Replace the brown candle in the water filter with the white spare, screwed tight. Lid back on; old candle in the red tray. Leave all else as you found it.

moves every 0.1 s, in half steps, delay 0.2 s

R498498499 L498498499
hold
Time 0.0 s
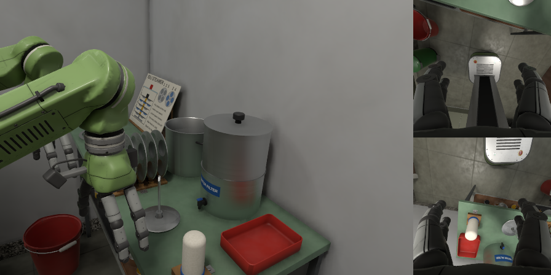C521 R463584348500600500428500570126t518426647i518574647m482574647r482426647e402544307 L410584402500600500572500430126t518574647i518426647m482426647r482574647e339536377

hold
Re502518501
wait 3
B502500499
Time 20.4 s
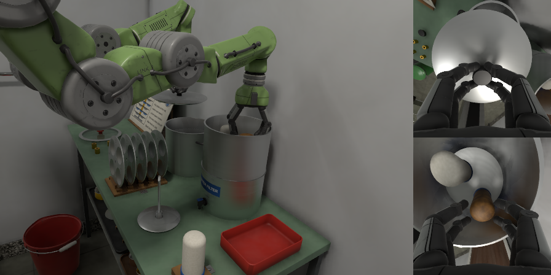C521 R534570440500600500600500497047t518468647i518531647m482530646r482469646e483514381 L477552502500600500590500456006t519510645i518488645m482488645r482513645e424513450

R498488495500566500500 Li506535477m506537475r506463475
R499490497500592500500 Li506535477m506537475r506463475
R499496496500610500500 Li506535477m506537475r506463475
R499498496500616500500 Li506535477m506537475r506463475
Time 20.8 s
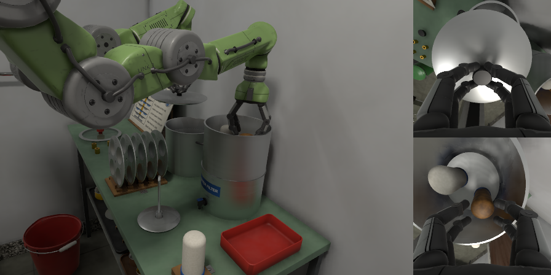C521 R534568440500600500596500471044t518470647i518530647m482530646r482470646e484513381 L477552502500600500590500456006t519510645i518488645m482488645r482513645e424513450

R499500496500618500500 Li506535477m506537475r506463475
R497500497500618500500 Li506535477m506537475r506463475
R497498497500618500500 Li506535477m506537475r506463475
R498498495500616500500 Li506535477m506537475r506463475
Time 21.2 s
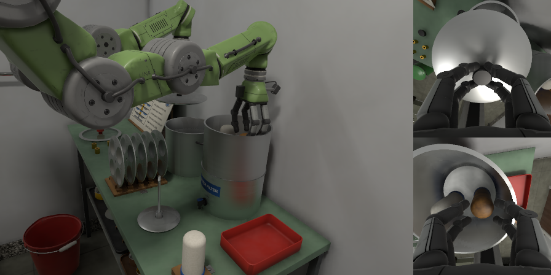C521 R534567440500600500536500407043t518470647i518529647m482529646r482470646e484517382 L477552502500600500590500456006t519510645i518488645m482488645r482513645e424513450

R499498496500616500500 Li506535477m506537475r506463475
R499498497500616500500 Li506535477m506537475r506463475
R499498497500618500500 Li506535477m506537475r506463475
R497498497500618500500 Li507535477m506537475r506463475
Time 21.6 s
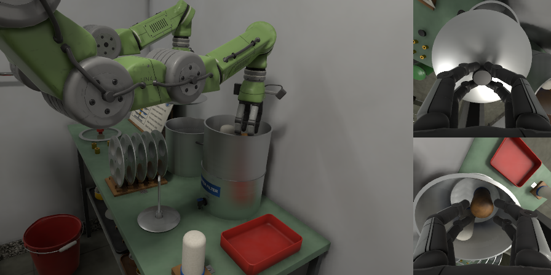C521 R534567440500600500465500406043t518470647i518529647m482529646r482470646e485521382 L477552502500600500590500456006t519510645i518488645m482488645r482513645e424513450

R498500495500618500500 Li507535477m506537475r506463475
R499498496500616500500 Li507535477m506537475r506463475
R499498497500616500500 Li507535477m507537475r507463475
R499498497500618500500 Li507535477m507537475r507463475
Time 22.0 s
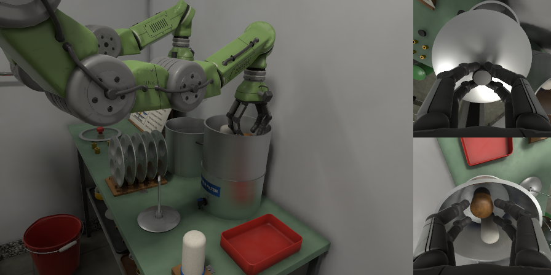C521 R534567440500600500407500463043t518470647i518529647m482529646r482470646e485526383 L477552502500600500590500456006t519510645i518488645m482488645r482513645e424513450

R497500497500618500500 Li507535477m507537475r507463475
R499498496500618500500e507504505 Li507535477m507537475r507463475
R498498495500616500500 Li507535477m507537475r507463475
R498498495500616500500 Li507535477m507537475r507463475
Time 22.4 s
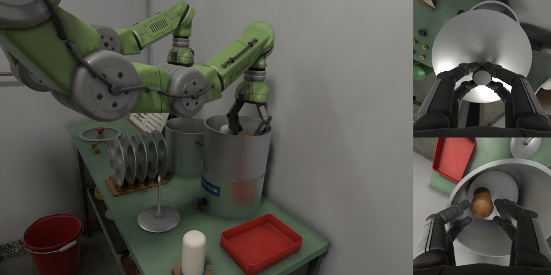C521 R534567440500600500415500553043t518470647i518529647m482529646r482470646e486529384 L477552502500600500590500456006t519510645i518488645m482488645r482513645e424513450

R497498497500618500500 Li507535477m507537475r507463475
R499496497500618500500 Li507535477m507537475r507463475
R499498496502616501500 Li507535477m507537475r507463475
R498498495502616501500 Li507535477m507537475r507463475
